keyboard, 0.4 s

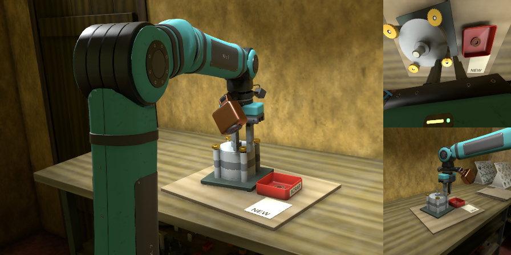R 111 383 1177, 0 100 0, 85 0 -53, 29. Camera 509, -2 26 96, 100 7 0

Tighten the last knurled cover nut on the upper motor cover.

> e35 x29
